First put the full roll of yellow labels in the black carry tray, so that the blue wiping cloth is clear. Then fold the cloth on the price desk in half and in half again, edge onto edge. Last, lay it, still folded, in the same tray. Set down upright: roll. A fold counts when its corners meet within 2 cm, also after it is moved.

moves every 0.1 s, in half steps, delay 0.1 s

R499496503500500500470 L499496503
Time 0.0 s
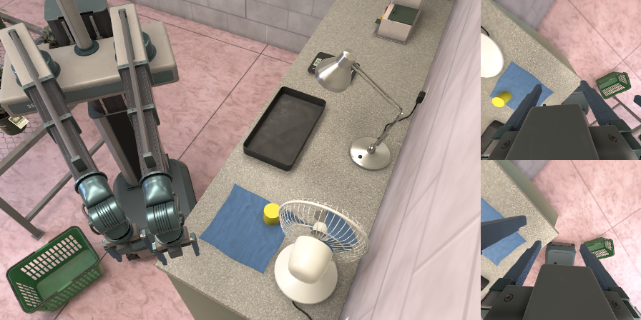C555 R417742341499600501404500472080e404679363 L450742338500600500404500472080e443679363

R501496502494494500500 L509496512496500500500
R504494500485486499500 L527496526489500500500
R507492502482478509500 L544492545480500499500
R508490499480470522500 L560490559473500495500
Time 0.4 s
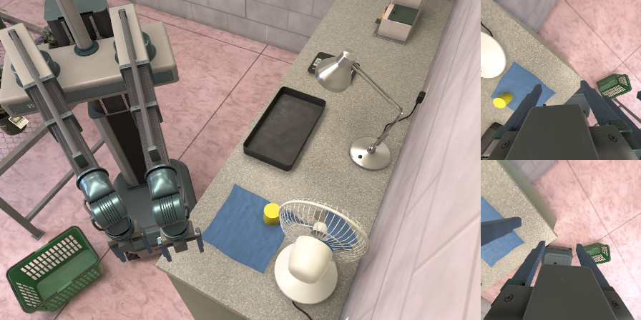C555 R418742340499600494406497465056e404679366 L454742342500600494404499472080e445679368

R511486496481466530500 L570486568469500492500
R511480496485464535500 L576480572468500488500
R512476498485464535500 L578476574469498486500
R510470498485464535500 L578472574469498486500
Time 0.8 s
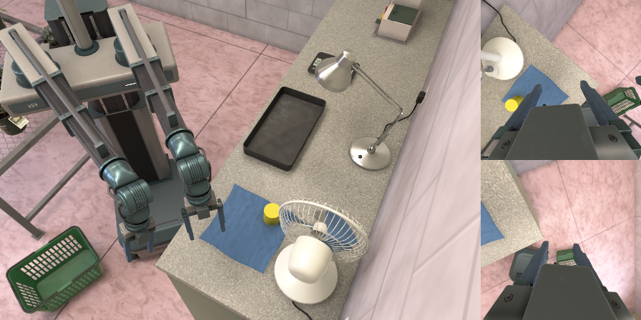C555 R421739339479595478422471444050e416679373 L470739357507595471404499472080e454679395

R509466497487464535500 L576466572468500488500
R509464497488466536500 L576464572469500490500
R509460497490466536500 L575460570469500490500
R509456497490468538500 L575456570469500490500
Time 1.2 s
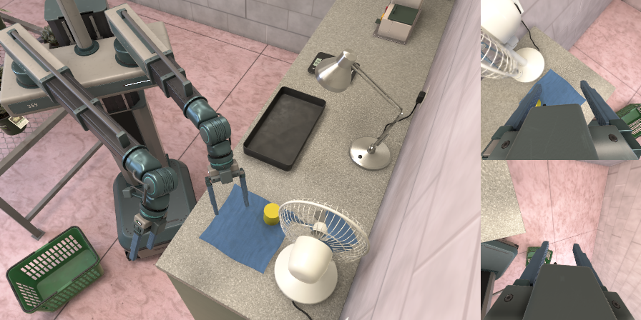C555 R423732338463584461451447431050e428679381 L488732373515585449404500472080e463679423

R509452497493472539500 L572452569469500490500
R510450498494472541500 L571450570469500490500
R509448497496474540500 L570448568471500491500
R508448497497478537500 L566448563471500491500
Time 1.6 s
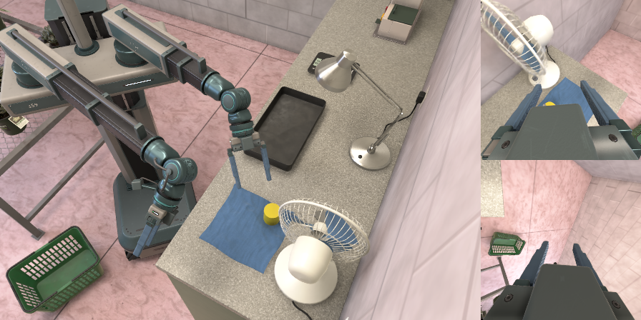C555 R426722337450569448486434426050e438679387 L504723388520569431404500472080e472679447

R506452498497482533500 L559452555476498492500
R506460498498486529500 L544460545480498492500
R502472499498492518500 L526472529488500496500
R498486501498496507500 L509486512495500498500
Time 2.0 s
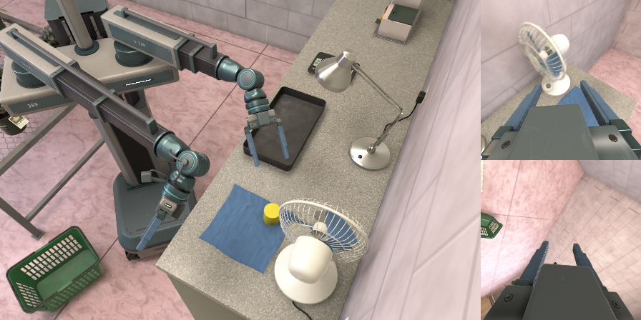C555 R429714337442555440512433427050e444679391 L517714400523555420404500472080e480679463

hold
L494496500500500500500
R496498501
hold
hold
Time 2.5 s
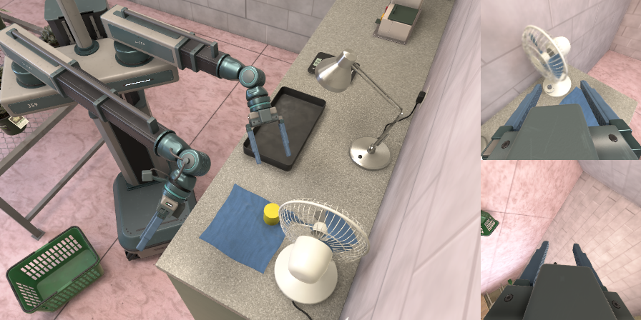C555 R429713337442554439513433427050e445679392 L517713400523554419404500472080e481679465

R492496503 L494496502
hold
hold
hold
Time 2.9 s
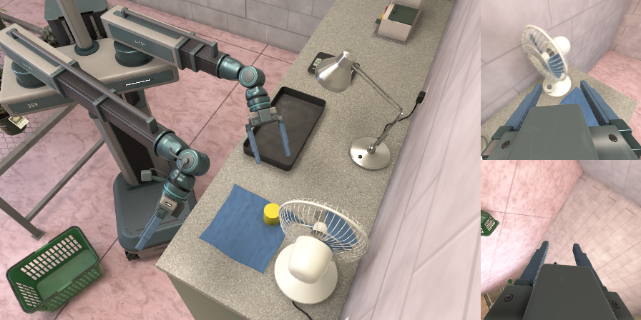C555 R428713337442554439513432428050e445679392 L517713400523554419404500472080e481679465

R496500501 L497498503
R496504501 L497504503
R497512503e500516500 L496512501e498516501
R497522503e500526500 L496520501e498526501
R496530501e500534500 L496528501e498534501
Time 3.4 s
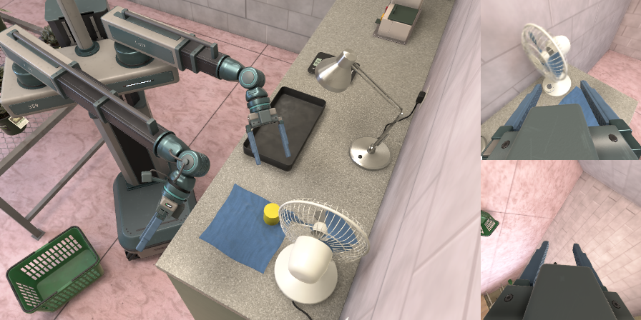C555 R428715337442554439513432428050e445681392 L517715400523554419404500472080e481681465

R496538501e499538498 L496536501e500538500
R496544501e499542498 L496544501e501542497
R496552501e499542496 L497550503e501542497
R496550501e499542496 L497548503e501542497
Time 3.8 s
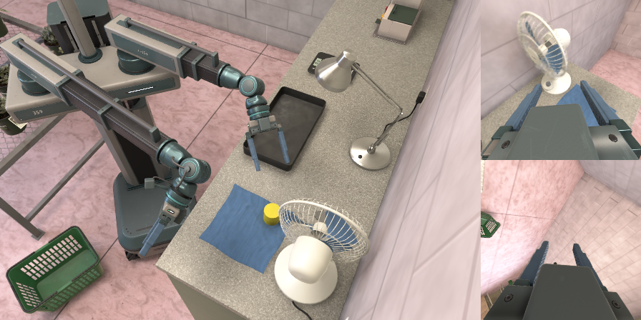C555 R428723337442554439513433427050e444689392 L517724400523555420404500472080e481689464

R497546503e499542498 L496546501e501542497
R497546503e500542500 L496546501e501542497
R496546501e500542500 L496546501e500542500
R496544501e501542497 L497544503e500542500
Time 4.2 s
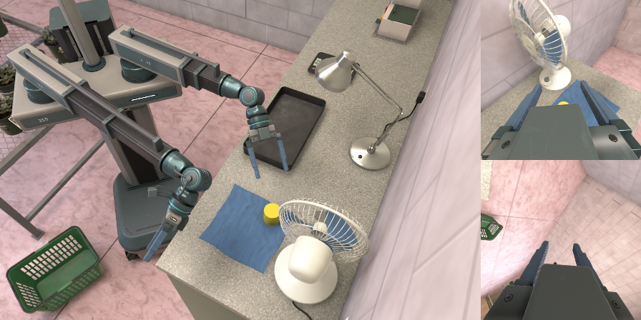C555 R428734337443555440513433427050e444699392 L517734400523556420404500472080e481699464

R498544501e502542499 L497544503e500542500
R499544503e502542499 L496542501e500542500
R497544503e500542500 L496544501e500542500
R496544501e500542500 L496544501e500542500
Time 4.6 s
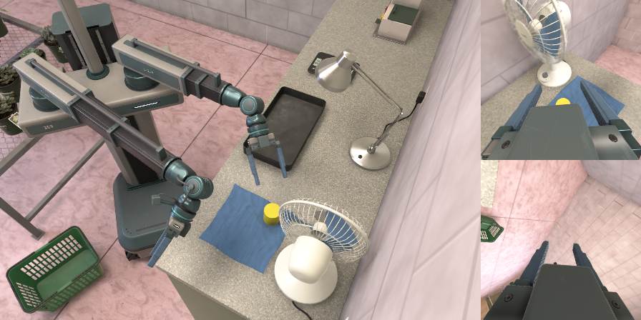C555 R428744337442555440513433427050e444709391 L517744400523556420404500472080e481709464

R496546501e499544498 L499544503e502544499
R496546501e499542498 L499544503e500542500
R496546501e499542498 L496546501e500542500
R496546501e500542500 L496546501e499542498
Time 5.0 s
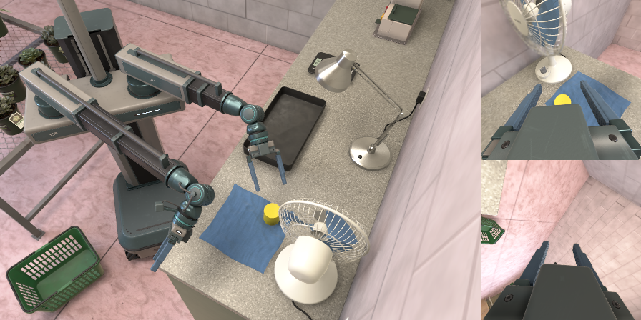C555 R428754337442555440513433427050e444719392 L517754400523556420404500472080e481719464

R499544503e502542499 L496542501e500542500
R499544503e502542499 L497542503e500542500
R496544501e500542500 L497544503e500542500
R496546501e499542498 L498546501e502542499
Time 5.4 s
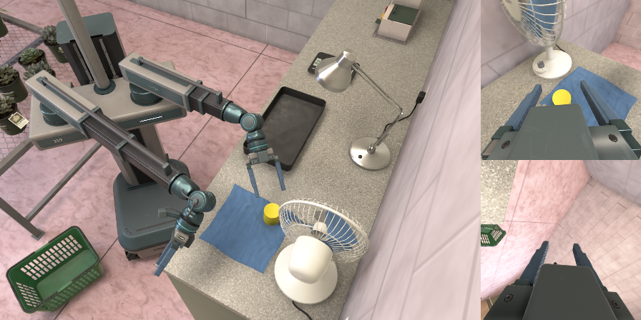C555 R428764337442555440513433427050e444729392 L517764400523555420404500472080e481729464

R496544501e500542500 L498544501e502542499
R498544501e500542500 L496542501e500542500
R499544503e502542499 L496542501e500542500
R497538503e503542501 L496538501e499542503
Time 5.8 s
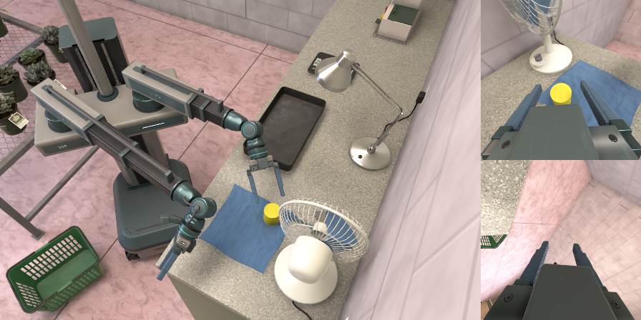C555 R428774337442555440513433427050e444739391 L517774400523556420404500472080e481739464

R496530501e503540503 L499530503e500540504
R496520501e503528501 L499520503e499528503
R498510501e502514499 L496508501e500514500
hold
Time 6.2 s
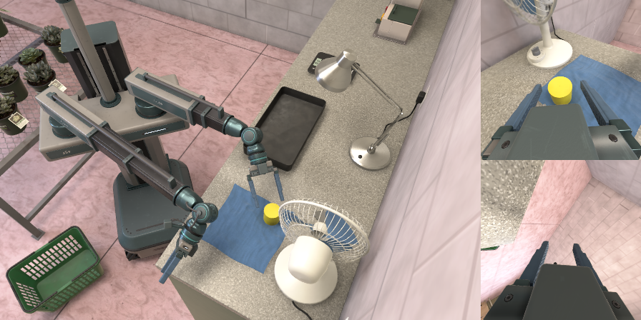C555 R428781337442554439513432428050e444747392 L517781400523554419404500472080e481747465

hold
L498500501
L502518493511500502500
L503538486522500507500
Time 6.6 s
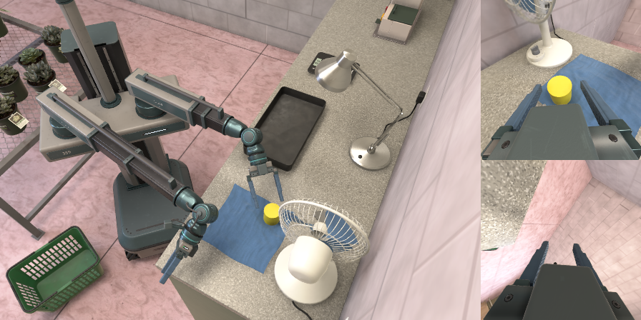C555 R428782337442554439513432427050e445748392 L517782400523555420404500472080e481748465

L506556476533500509500
L507562474538500511500
L507552478536500510500
L505538485528500507460
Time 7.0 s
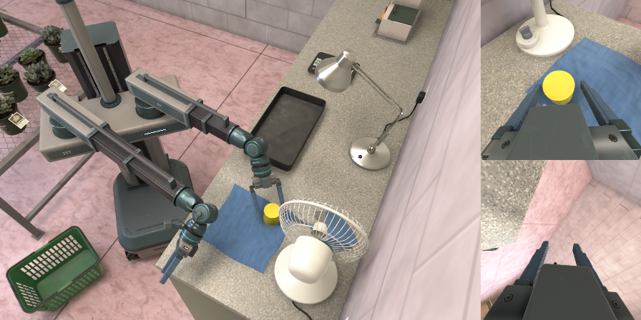C555 R428782337442554439513432427050e445748392 L519794395519573434404500472080e486748452

R497496503 L500518494514500503460
L497502499504500500460
hold
L498496501500500500460
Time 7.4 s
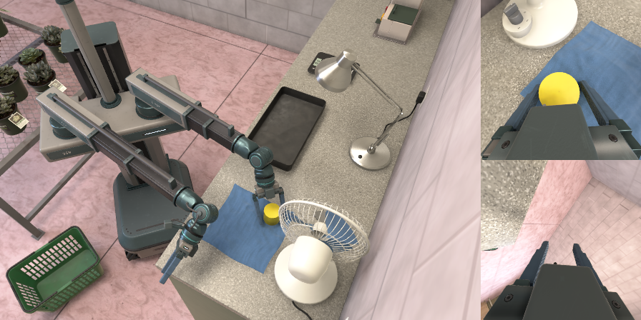C555 R428782337442554439513432428050e445748392 L520800393516582445404500472076e489748444

L498496501500500500460
L498496501500500500490
L498496501500500500490
L498496501500500500490
hold
L496494501
hold
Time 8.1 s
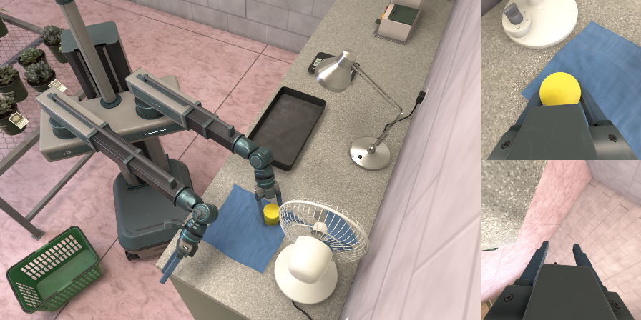C555 R428782337442554439513432428050e445748392 L520800393516582445404500472059e490748444

L498496501
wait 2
L496496501
hold
L499492503496500500500
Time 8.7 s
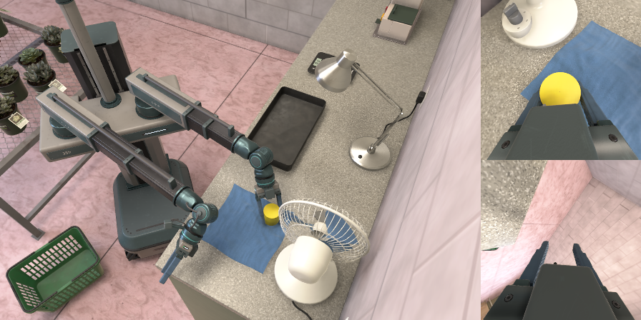C555 R428782337442554439513432427050e444748392 L519800393516582445404500472059e490748444

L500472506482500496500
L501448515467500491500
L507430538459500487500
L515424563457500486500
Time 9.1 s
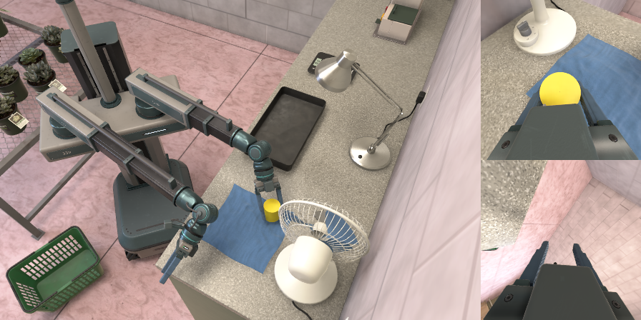C555 R428782337442554439513432427050e444748392 L520792395519571432404499472059e488748451

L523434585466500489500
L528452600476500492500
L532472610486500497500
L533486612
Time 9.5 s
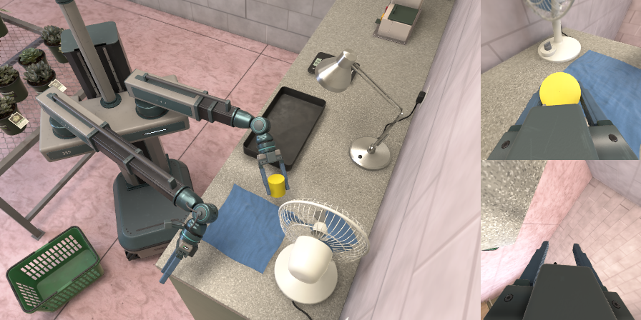C555 R428782337442554439513432427050e444748392 L526781415524552418404500472059e487748475

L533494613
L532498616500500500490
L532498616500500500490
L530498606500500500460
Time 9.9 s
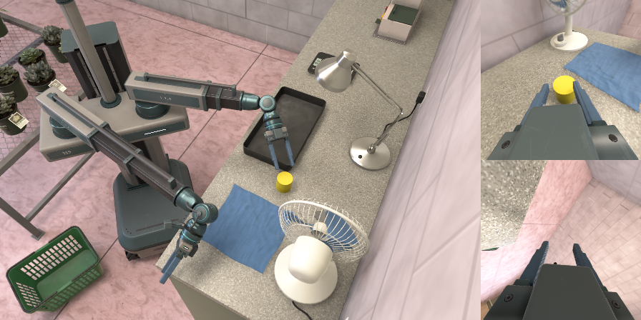C555 R428782337442554439513432427050e444748392 L534780441524550417404499472049e493748496

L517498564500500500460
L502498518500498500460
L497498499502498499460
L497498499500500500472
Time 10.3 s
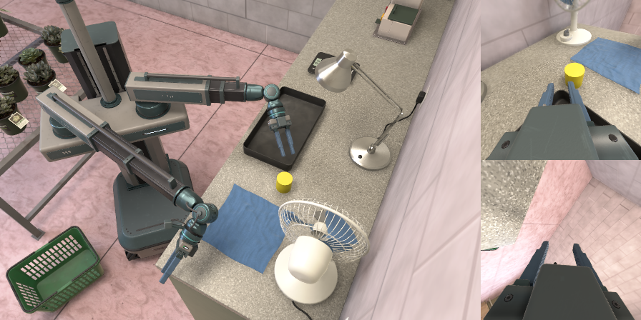C555 R428782337442554439513432427050e444748392 L537780452524551417404500472020e497748507

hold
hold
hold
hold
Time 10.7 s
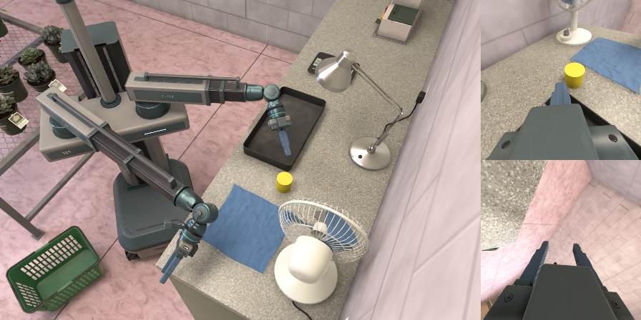C555 R428782337442554439513432427050e445748392 L537780452524551417404499472000e497748507

L491498480502500499540
L484502457502500499540
L480502439504500500540
L478504434504500500540
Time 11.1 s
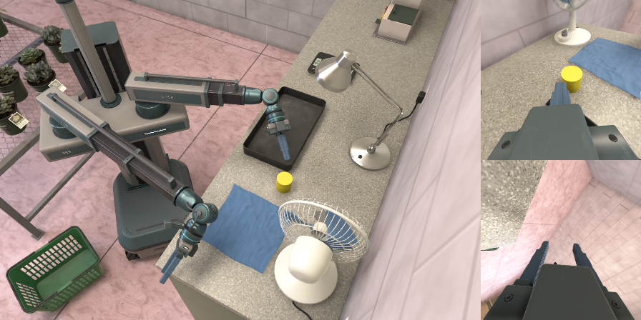C555 R428782337442554439513432427050e444748392 L535781445524552418404500472000e496748503

L479502444503500501540
L485500459502500499540
L491498480502500499540
L494496496500500500540
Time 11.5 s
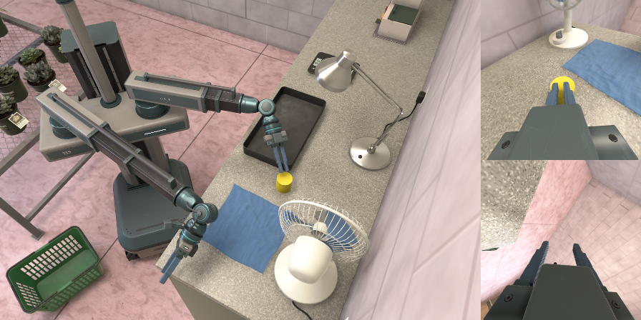C555 R428782337442554439513432427050e444748392 L532782434524554419404500472017e493748492

L496496501500500500540
L498496501500500500540
L498496501500500500527
hold
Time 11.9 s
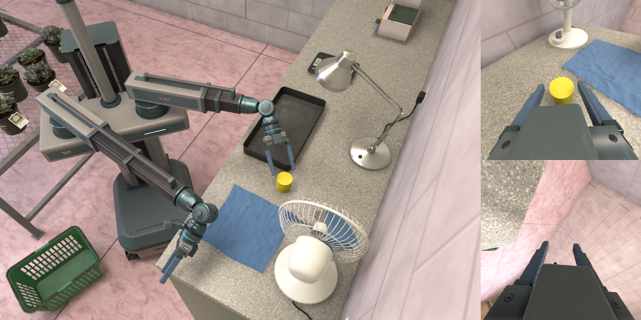C555 R428782337442554439513432427050e444748392 L532782434524554419404500472075e492748491

hold
hold
hold
L499496503
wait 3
L500516494511500502500
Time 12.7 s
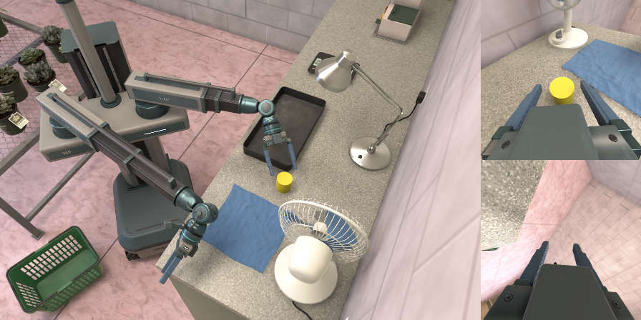C555 R428782337442554439513432427050e444748392 L532782434524554419404500472080e493748491

L503540486524500506500
L504558477534500511500
L506564476541500513500
L505554479538500510500
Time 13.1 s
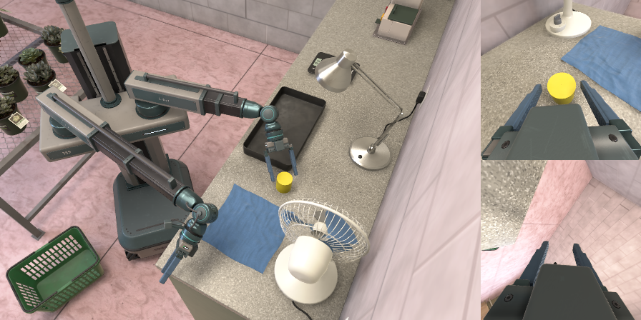C555 R428782337442554439513432427050e444748392 L533790431521567429404500472080e496748484

L503538484528500507460
L500518494517500505460
L497504499505500502460
L499496503
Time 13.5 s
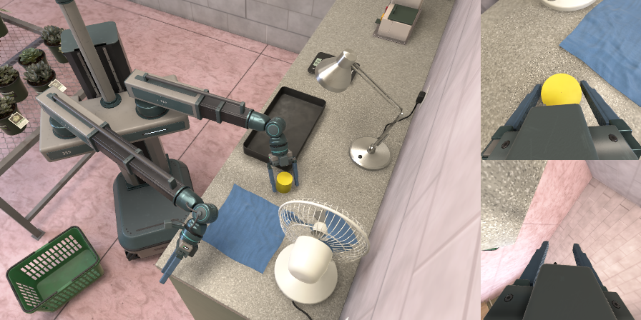C555 R428782337442554439513432427050e444748392 L534800427516582445404500472080e501748472

L498494501499500498460
L498496501499500498460
L498496501500500500490
L499496503500500500490
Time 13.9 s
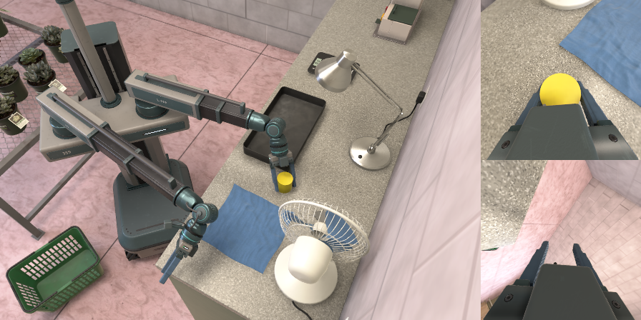C555 R428782337442554439513432427050e444748392 L534800427516582446404500472059e501748471

L499494503500500500490
hold
L496496501
hold
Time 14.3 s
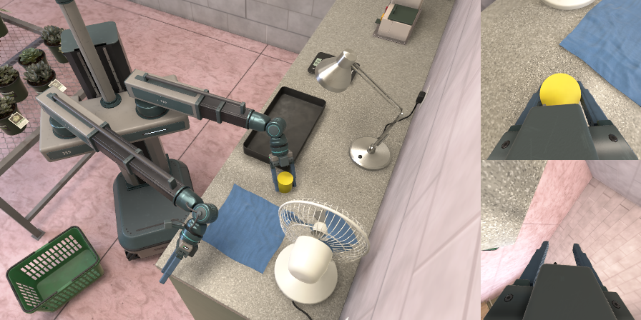C555 R428782337442554439513432427050e444748392 L534800427516582445404500472059e501748472

hold
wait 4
L498472501481500494500
L498444501464500490500
L498424507455500487500
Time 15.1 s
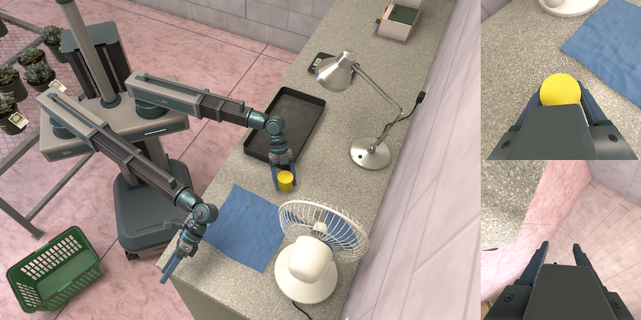C555 R428782337442554439513432427050e444748392 L534796427518577438404500472059e500748474

L502416516452500486500
L511430553464500490500
L523454592478500493500
L527476609490500497500
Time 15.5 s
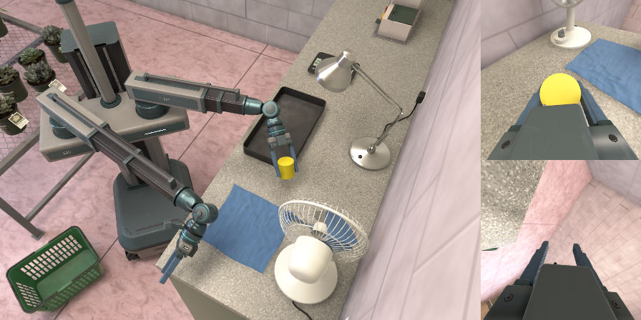C555 R428782337442554439513432427050e444748392 L536782435524554419404500472059e496748490

L527490614497500499500
L528496616
L529496613
L529496613
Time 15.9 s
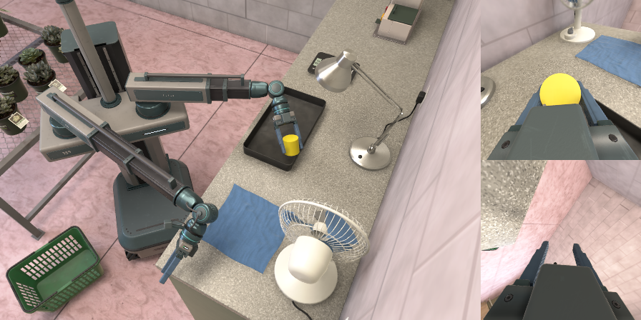C555 R428782337442554439513432427050e444748392 L543780460524551417404500472059e501748511

L528498616
L527498614
L527498614
L529502613503500501500
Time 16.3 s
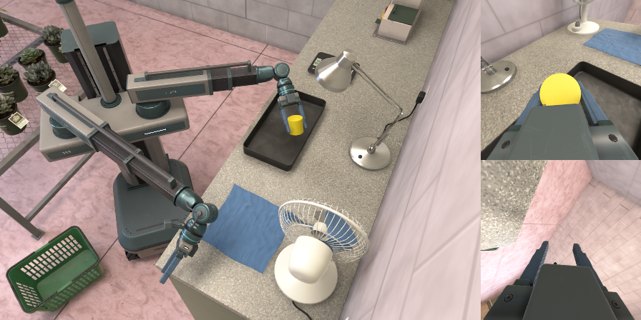C555 R428782337442554439513432427050e444748392 L550780486524551417404500472059e508748532

L528510611507500502500
L527528609517500505500
L525544602526500507500
L520556582534500511500
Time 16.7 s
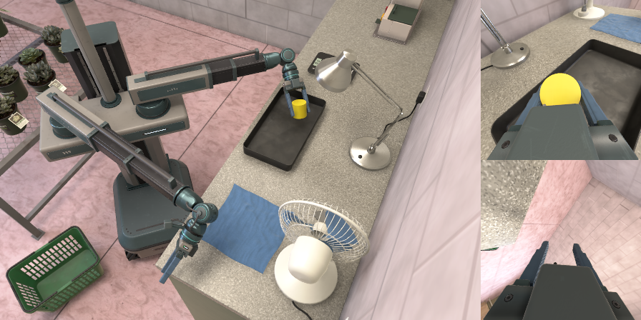C555 R428782337442554439513432428050e444748392 L556785511523558422404500472059e516748551

L513560557538500511500
L505550532535500508500
L502536516528500507500
L500518506517500505500
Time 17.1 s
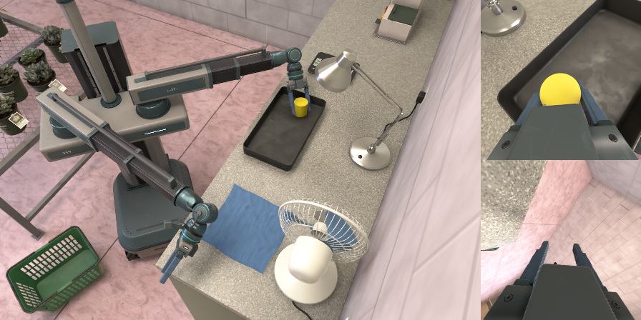C555 R428782337442554439513432428050e444748392 L559797522517578440404500472059e523748554

hold
hold
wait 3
R500498500
hold
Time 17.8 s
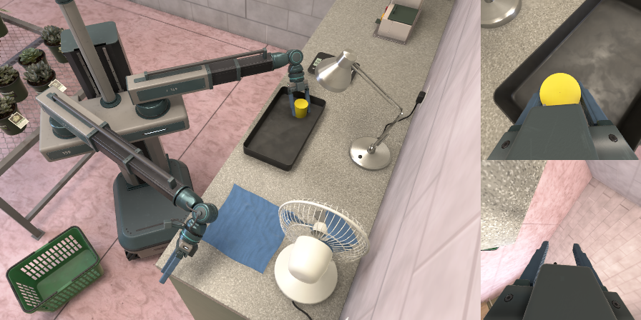C555 R428782337442554439513432427050e445748392 L559799522516581444404500472059e524748551

hold
hold
L498496501497500499521
hold
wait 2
